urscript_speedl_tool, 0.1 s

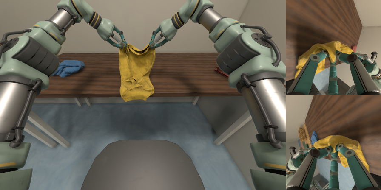R 51 133 603, -65 67 37, 33 68 -66, 0, tips 0 -7 147, 9 3 150, -2 5 147. L -108 133 602, 64 67 38, 32 -68 66, 1, tips 0 8 147, 8 -6 148, -6 -6 148. Base. Head 0 40. Camera 1132, 0 65 76, 100 0 0

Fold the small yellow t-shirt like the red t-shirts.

speedl(in_tool([-0.062, 0.021, -0.007, 0.00, 0.00, 0.00]), a=5) # right
rq_move(156) # right
set_thumb([0.000, 0.000, 0.000]) # right
set_index([0.000, 0.000, 0.000]) # right
set_middle([0.000, 0.000, 0.000]) # right
speedl(in_tool([-0.017, -0.021, -0.019, 0.00, 0.00, 0.00]), a=5) # left
rq_move(166) # left
set_thumb([0.000, 0.000, 0.000]) # left
set_index([0.000, 0.000, 0.000]) # left
set_middle([0.000, 0.000, 0.000]) # left
set_base([0.000, 0.000, 0.00])
set_head([0.00, 0.00])
